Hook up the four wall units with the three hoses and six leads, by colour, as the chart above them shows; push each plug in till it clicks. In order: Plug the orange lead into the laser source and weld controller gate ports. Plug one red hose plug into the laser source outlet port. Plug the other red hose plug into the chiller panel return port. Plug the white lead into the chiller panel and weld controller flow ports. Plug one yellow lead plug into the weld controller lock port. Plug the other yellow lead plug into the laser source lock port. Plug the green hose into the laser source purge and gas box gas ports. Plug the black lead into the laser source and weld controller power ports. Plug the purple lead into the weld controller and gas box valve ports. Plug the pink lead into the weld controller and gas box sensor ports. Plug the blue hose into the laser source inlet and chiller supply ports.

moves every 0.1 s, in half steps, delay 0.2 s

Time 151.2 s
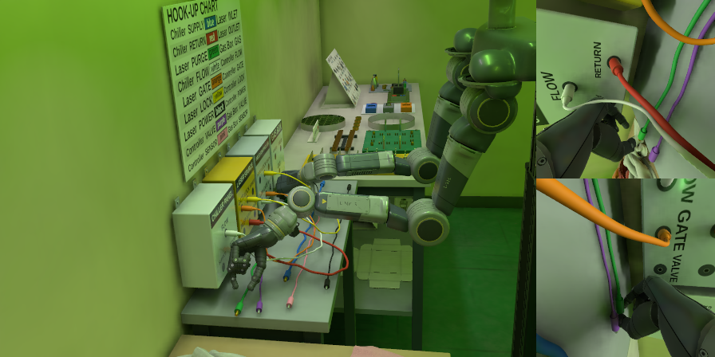C520 R501681693502570571401493510002t514535623i517560624m507543570r490540563l479539556e604650660 L469672541481571432597506478010t515471624i515436625m506456574r490460566l478461559e580649559

R504454488t501499500m500500501r500500501l500500501 L503498500
R505458484t500496501i499503501m500500502r500500502l500500502
R504474488t500495501i499504501m500500502
Ri498504501m500500502r500500502l500500502
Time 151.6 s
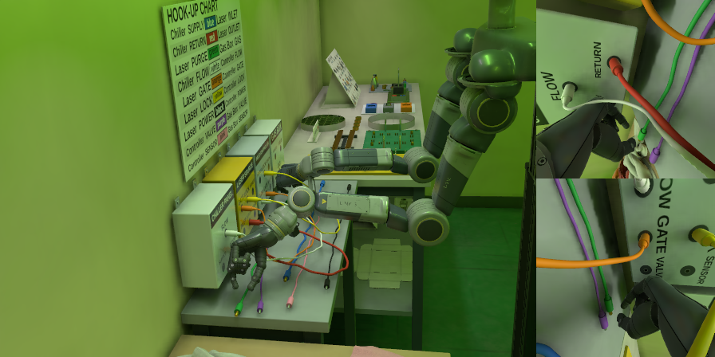C520 R502673691507571571402493516001t515535623i517559624m507543571r490540563l479539557e601648659 L469672541481571432597506478010t515471624i515436625m506456574r490460566l478461559e580649559

R502498501t500497501i499503501m500500502
hold
R502498501
hold
hold
